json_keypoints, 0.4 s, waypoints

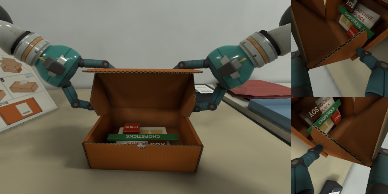R 486 -95 157, 36 65 -67, 40 54 74, 76, tips 0 -47 145, 12 47 146, -12 46 147. L 492 105 157, 30 -68 -67, -36 57 -74, 77, tips 0 47 145, 12 -48 146, -12 -46 146. Base. Head 0 24. Camera 200 0 275, 91 0 -41, 0 -100 0
{"right": {"points": [443.3, -173.4, 237.3, 467.1, -121.4, 121.3, 505.2, -69.0, 192.7], "thumb": [0.0, -46.8, 145.3], "index": [11.5, 47.2, 146.4], "middle": [-11.5, 46.1, 146.6]}, "left": {"points": [455.3, 187.0, 237.4, 474.2, 133.0, 121.2, 509.0, 77.7, 193.3], "thumb": [0.0, 47.3, 145.3], "index": [11.5, -48.1, 145.9], "middle": [-11.5, -46.2, 146.4]}, "base": [0.0, 0.0, 0.000], "head": [0.001, 0.418]}

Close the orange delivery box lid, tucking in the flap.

{"right": {"points": [423.3, -173.7, 223.0, 463.2, -121.0, 112.2, 490.6, -69.7, 186.8], "thumb": [0.0, -45.9, 145.4], "index": [11.5, 45.2, 146.4], "middle": [-11.5, 46.1, 146.2]}, "left": {"points": [433.6, 185.9, 221.8, 467.5, 130.1, 110.6, 491.4, 76.6, 185.0], "thumb": [0.0, 46.9, 145.3], "index": [11.5, -43.6, 146.8], "middle": [-11.5, -46.6, 146.9]}, "base": [0.0, 0.1, 0.000], "head": [0.001, 0.419]}
